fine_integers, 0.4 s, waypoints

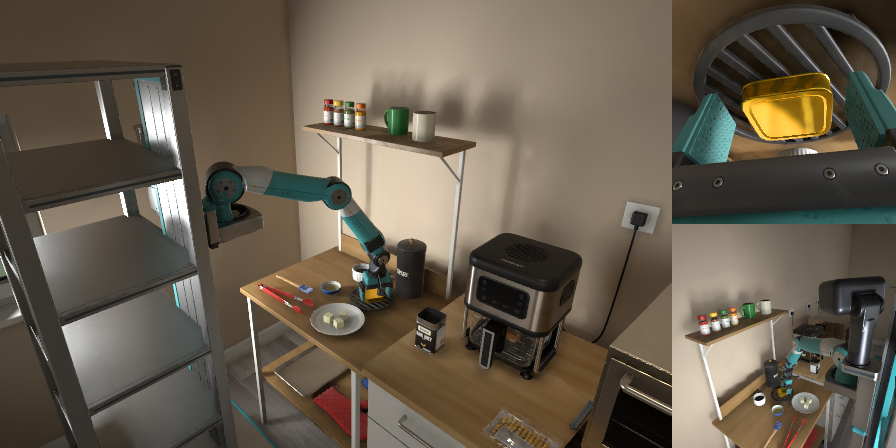R 711 -289 48, 8 13 -99, -86 50 0, 94. Camera -370 -1222 950, 63 67 -39, 72 -69 -2
71068,-28923,4815,-14996,26067,1103,9384

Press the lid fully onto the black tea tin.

70863,-29389,6876,-13705,23849,3018,9384
